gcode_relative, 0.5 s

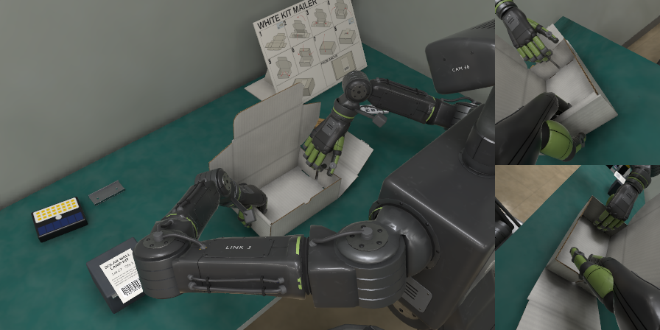R 410 -179 70, -3 -24 -97, 12 96 -24, 0, tips 64 96 80, 23 80 105, 5 84 111, -13 78 106, -31 68 91. L 424 99 21, 0 3 -100, 0 100 3, 8, tips 15 -39 122, 19 -61 125, 4 -62 124, -13 -62 121, -28 -62 109. Base. Camera -130 599 989, 53 -46 -71, -66 -75 0

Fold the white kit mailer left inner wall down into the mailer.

T1 M100 (index) 0.9 0.3 0.4
T1 M100 (ring) -0.5 0.7 0.9
T2 G91 G1 X-0.6 Y-2.8 Z11.8 A-1.6 B0.1 C-0.1 S37.3
T2 M100 (thumb) -0.3 18.4 3.2
T2 M100 (index) 1.0 -12.7 0.5
T2 M100 (middle) -0.1 -13.1 1.4
T2 M100 (ring) 0.0 -8.5 0.7
T2 M100 (little) -0.1 -9.4 0.0
